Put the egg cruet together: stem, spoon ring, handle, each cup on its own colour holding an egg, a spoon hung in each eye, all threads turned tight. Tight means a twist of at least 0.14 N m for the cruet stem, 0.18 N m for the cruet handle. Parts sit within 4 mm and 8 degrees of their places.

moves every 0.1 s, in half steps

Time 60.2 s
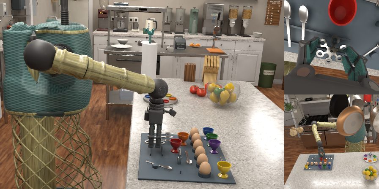C516 R522654602500600500494500400076e414559565

R509480600500464500500e546468518
R507480606502462499500e550464521
R507480606502462499500e555460525
R508482605502462499500e560464528
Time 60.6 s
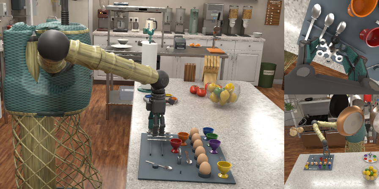C516 R523650624500600499522499402076e425551569

R508482605502462499500e562464532
R508480605502462499500e563464536
R508480605502462499500e566466539
R510482604503462501500e567470541
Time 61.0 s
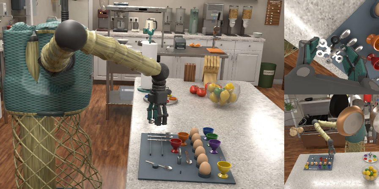C516 R525646647500600499549499413076e439543577

R510482604503462501500e568470544
R508482605502460499500e567472547
R508480605502460499500e566472549
R508482605502462499500e568476555
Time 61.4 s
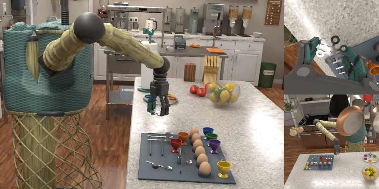C516 R527642670500600499572500431076e455536588

R510482604502462499500e566478558
R510482604502462499500e564480558
R510480604502462499500e566482562
R510480604502462499500e564486565
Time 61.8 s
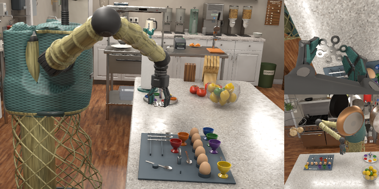C516 R529639692500600499589500454076e469531601

R510482604502462499500e561488566
R510482604502462499500e558488569
R510482602502462499500e556494570
R508480605502462499500e554494572
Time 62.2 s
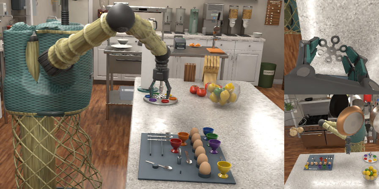C516 R531635715500600499598500482076e482529617

R508482605502462499500e552496573
R510482602502462499500e551502574
R510482602500462500500e549504574
R510482604500462500500e546502579
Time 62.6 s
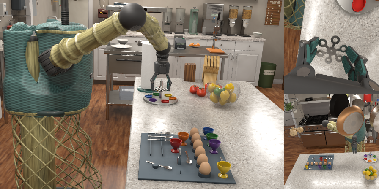C516 R533631737500600499599500511076e494528634

R510484602502462499500e544508578
R508482605502462499500e539508577
R508482603502462499500e538510580
R508482603502462499500e534512581
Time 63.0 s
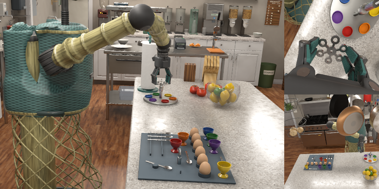C516 R535627760500600499592500539076e503530652

R510482602502462499500e532514582
R508482605502462499500e529516585
R509484600502464499500e525516585
R506488593499466498500e521516580
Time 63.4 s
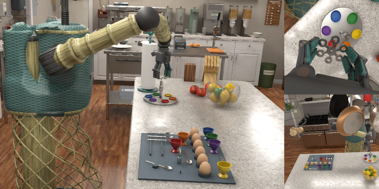C516 R537623782499600500578501563076e509533670

R506492580501470497500e518516570
R505510551502482499500e513518544
R501522523502492499500e510516522
R499518504
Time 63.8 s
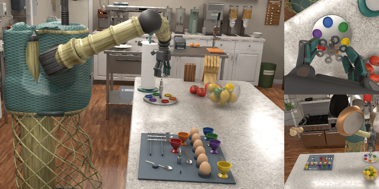C516 R538625794500600500567500574076e512537681

hold
hold
R500500500
hold
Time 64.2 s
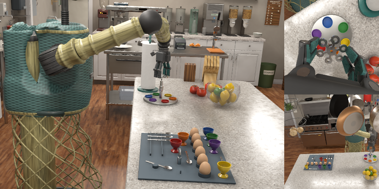C516 R538626794500600500567500574076e512537681

hold
R499500498
hold
hold
R500500500
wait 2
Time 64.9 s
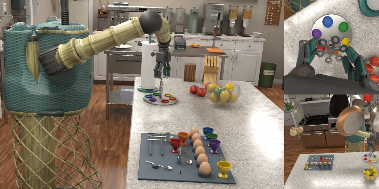C516 R538626794500600500567500574076e512537681

R498504501
R498508501
R498508501
R500508500
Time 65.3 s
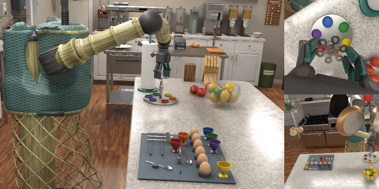C516 R538627794500600500567500574076e513538681

R500508500500502500500
R500510500
R498510501
R500514500
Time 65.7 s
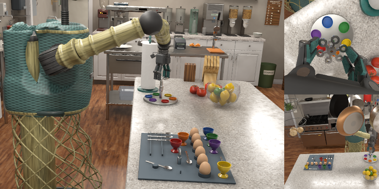C516 R538629794500600500568500574076e513538681

R500516500
R499516498
hold
R500502500e503508497
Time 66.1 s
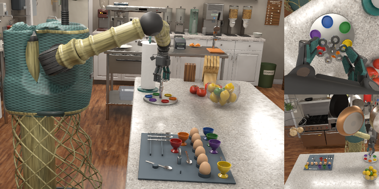C516 R538632794500600500568500574076e513539682

hold
hold
R500502500500500500516
hold
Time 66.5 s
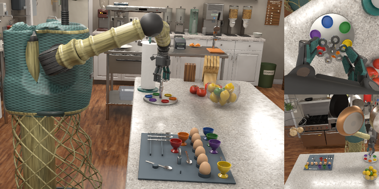C516 R538632794500600500568500574078e514540681

hold
hold
hold
hold
hold
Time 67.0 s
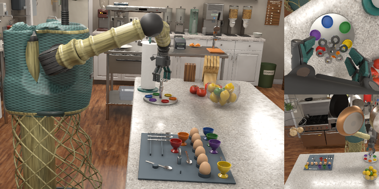C516 R538633794500600500568500574092e514540681

R501484497
R501468489
R500470462500504500500
R501484434500508500494e487488437
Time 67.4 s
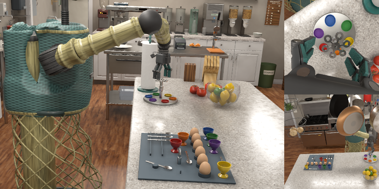C516 R538628788501600500569500572092e512537678

R504496408500510500500e486496416
R504504395501512502500e480496405
R503506391501512502500e475494403
R502504394498512501494e472496406
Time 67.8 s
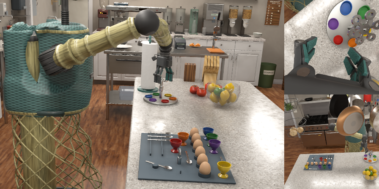C516 R539628766500600501575499566083e508536658

R504504393498512501500e469500409
R505506391498512501500e464500407
R503506391498512501500e461502410
R503504391498512501494e457504411
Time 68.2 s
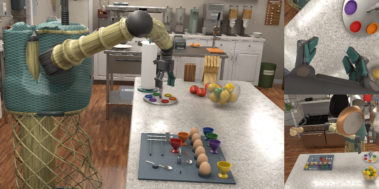C516 R540630742500600500581499559077e500536637

R504504393498512501500e454504414
R504504393500512500500e451504418
R504504393500512500500e449510418
R504506393498512501494e448514423
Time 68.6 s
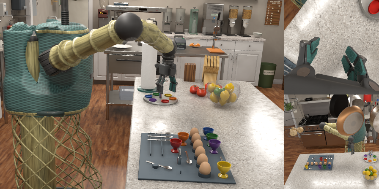C516 R540631718501600501586499551071e489538618

R505506391498512501500e444514424
R503506391498512501500e443516426
R504504393498512501500e442516431
R504504393498512501494e439518434
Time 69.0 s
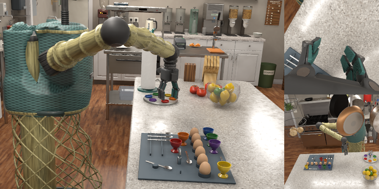C516 R541632694500600500590500543065e476542601

R504504393498512501500e439518439
R503506391498512501500e438520441
R505504392498512501500e439522445
R505506392500512500493e438524449
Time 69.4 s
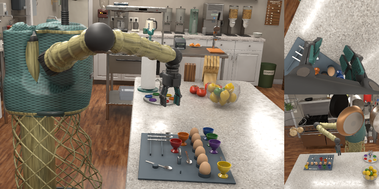C516 R542633671500600501594500535059e463547588

R504504395500512500500e440522453
R504504393498512501500e441522457
R504504393497512499500e445524462
R504506393497512499494e446524466
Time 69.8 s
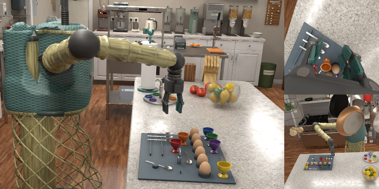C516 R543634647500600501596499526052e449552578

R504504393498512501500e449524469
R504504395498512501500e452524472
R505504392498512501500e456522475
R504504393498512501494e459522478
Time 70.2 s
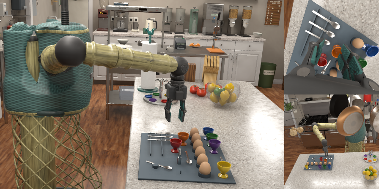C516 R543635626500600501598500518049e438558572

R504504395497512499500e462520481
R505504392497512499500e467522484
R505504392498512501500
R504504395500512500491
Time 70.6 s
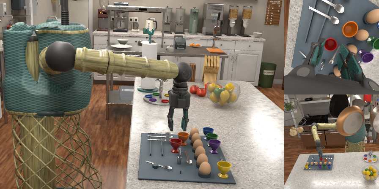C516 R544637599500600501600500508040e431562568

R504504395499512498500
R504504395497512499500e482516491
R504506401498510501500e492514494
R504510414498508501500e497512497
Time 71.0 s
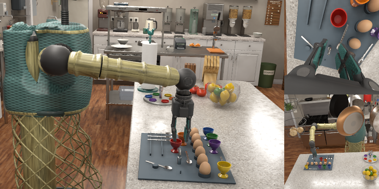C516 R545638577500600501600500500034e427565566

R503520448497506499500
R500526477
R501518496
hold
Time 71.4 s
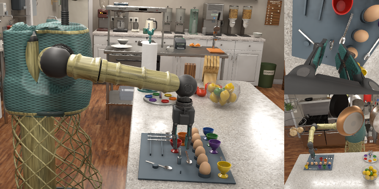C516 R545643571500600500600500498034e426567566

hold
hold
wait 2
R501496504
R499496504
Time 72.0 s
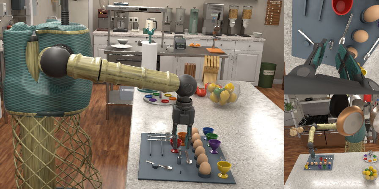C516 R545643571500600500600500498034e427567566

hold
hold
R501498502
hold
R499506503
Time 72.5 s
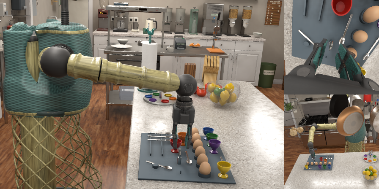C516 R545643572500600500600500498034e427567566

R498518505
R498534505
R499546503
R500544500
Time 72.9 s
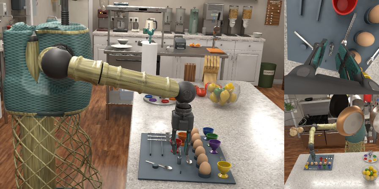C516 R545651572500600500600500498034e427568566

R500534500
R499518503
hold
hold
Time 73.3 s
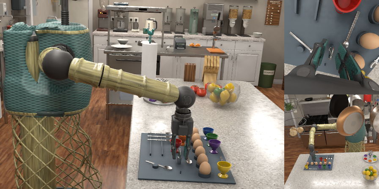C516 R545654572500600500600500498034e428569566

R501498502500500500466
hold
hold
hold
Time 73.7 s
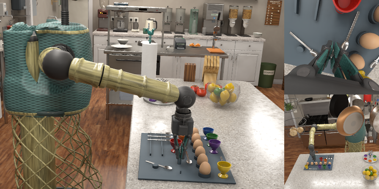C516 R545654572500600500600500498007e428569566

hold
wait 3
R498480501
R499458504e493496498
R500428519500498500500e494488500
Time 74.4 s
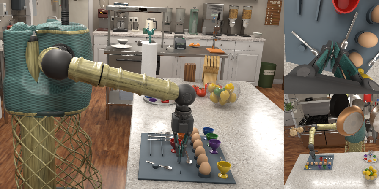C516 R545650572500600500600500498007e427569566

R498414539500496500500e492476503
R499426570500492500500e502474506
R498450598499490503500e509476508
R497472613499490503500e518480509
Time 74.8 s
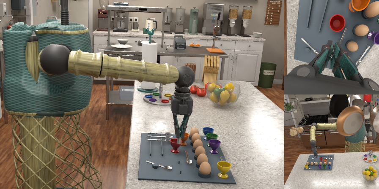C516 R545636585500600500600500503007e427564566

R497482615501490502500e520482510
R497486613503490501500e525480512
R495488614503488501500e530480515
R495488616502488499500e533478516
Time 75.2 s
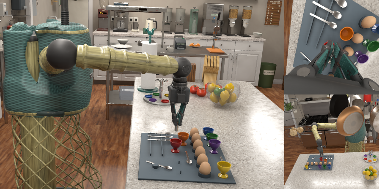C516 R544632610500600500599500511007e432559569

R495488616500490500500e538478519
R497486615500490500500
R497488613503488501500
R497488613503488501500
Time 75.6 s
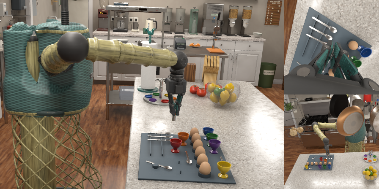C516 R543630634500600499598500519007e441553574

R495488614502490499500e552474533
R495486616502490499500e554476534
R497486613503490501500e558474539
R497488613501490502500e560470545
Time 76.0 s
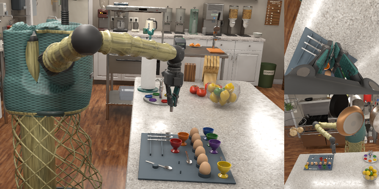C516 R542627658500600500596500527007e453547582

R497488615500488500500e562472551
R497488613502488499500e561474553
R497486613502490499500e559472556
R497486613502490499500e561472561
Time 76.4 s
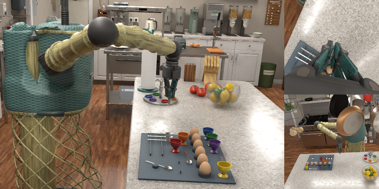C516 R542625683500600499594500535007e466541594

R497486615502488499500e561474566
R497488613500488500500e559476568
R496488611500490500500e559478573
R497486613502490499500e558480575
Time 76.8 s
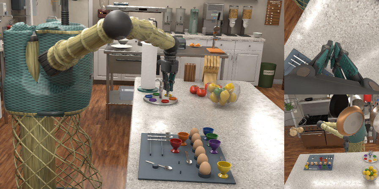C516 R541622707500600499591500542007e480535609

R497488613503490501500e554482579
R497488613502490499500e553484581
R497486613502488499500e550486584
R496486611500488500500e547486588
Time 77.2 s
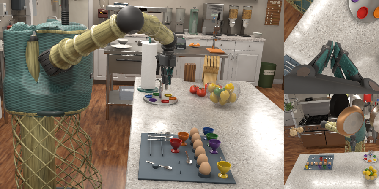C516 R540619732500600500587500550007e491531627

R497488613500490500500e546490590
R497488613502490499500e541492589
R496488611502490499500e537494589
R496488611502488499500e534496594
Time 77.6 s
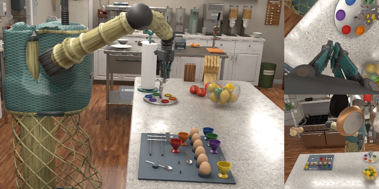C516 R539617757500600499583501556007e501529648

R498486611502488499500e530498593
R497486613502490499500e527500597
R497488609502490499500e522502596
R497492602500490500500e519504593
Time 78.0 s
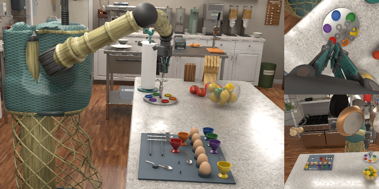C516 R539614781499600500578501563007e506529669

R497496590501492497500e515506580
R497510558501494497500
R498524526
R499520504
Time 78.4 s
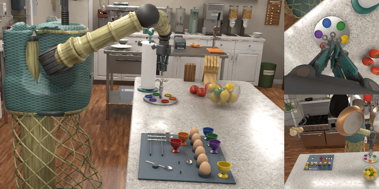C516 R538616794500600499575500566007e509530681

hold
hold
hold
hold
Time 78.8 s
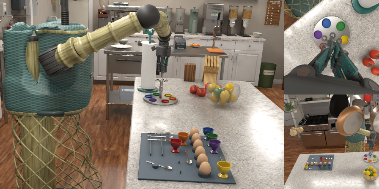C516 R538617794500600500575500566007e509531681

hold
R501500497
hold
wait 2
R500502500503500503500
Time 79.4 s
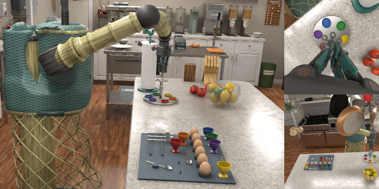C516 R538617794500600500575500566007e509531681

R498506501504500505500
R499508498
R499508498
R498508501
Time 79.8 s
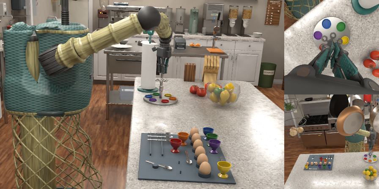C516 R538619794498600502575500566007e510533680

R498508501
R500510500
R500512500
hold
